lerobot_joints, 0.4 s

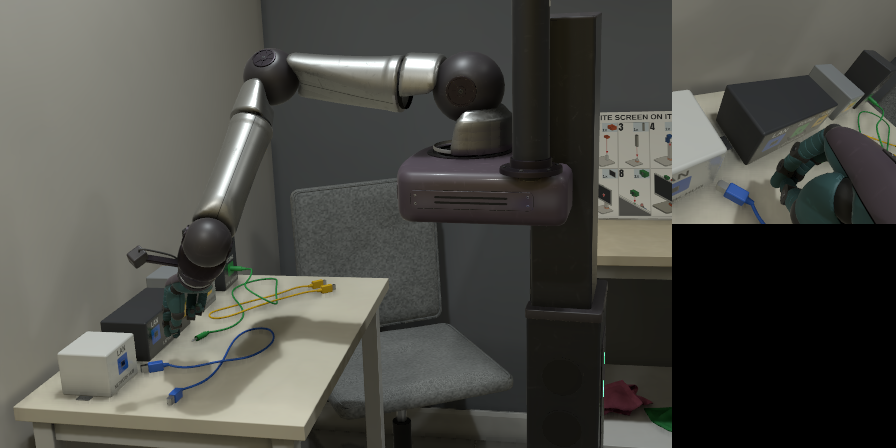R joints 1 86 50 92 60 -82 -22, 544 190 67, 21 4 -98, 60 -79 10, 0, tips 13 58 116, 22 61 125, 7 63 127, -9 33 68, -20 33 62. Torso joints 844. Base. Camera -227 1430 615, 34 -91 -25, -94 -33 -5
{"j1.pos": 0.9, "j2.pos": 86.0, "j3.pos": 49.7, "j4.pos": 91.6, "j5.pos": 60.4, "j6.pos": -81.7, "j7.pos": -21.6, "grip.pos": 0, "thumb_x.pos": 13.2, "thumb_y.pos": 57.5, "thumb_z.pos": 116.0, "index_x.pos": 22.1, "index_y.pos": 60.7, "index_z.pos": 124.7, "middle_x.pos": 7.4, "middle_y.pos": 62.6, "middle_z.pos": 126.5, "ring_x.pos": -9.4, "ring_y.pos": 33.0, "ring_z.pos": 67.7, "little_x.pos": -19.7, "little_y.pos": 33.5, "little_z.pos": 61.9, "t1.pos": 843.5, "forward.pos": 0.0, "left.pos": 0.0, "turn_left.pos": 0.0}

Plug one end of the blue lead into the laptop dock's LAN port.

{"j1.pos": -6.9, "j2.pos": 88.8, "j3.pos": 43.7, "j4.pos": 90.4, "j5.pos": 52.9, "j6.pos": -89.8, "j7.pos": -16.8, "grip.pos": 0, "thumb_x.pos": 19.1, "thumb_y.pos": 56.4, "thumb_z.pos": 116.7, "index_x.pos": 22.0, "index_y.pos": 60.5, "index_z.pos": 123.9, "middle_x.pos": 6.2, "middle_y.pos": 52.3, "middle_z.pos": 121.3, "ring_x.pos": -9.6, "ring_y.pos": 32.8, "ring_z.pos": 67.3, "little_x.pos": -18.8, "little_y.pos": 33.8, "little_z.pos": 61.9, "t1.pos": 843.9, "forward.pos": 0.2, "left.pos": 0.1, "turn_left.pos": 0.0}
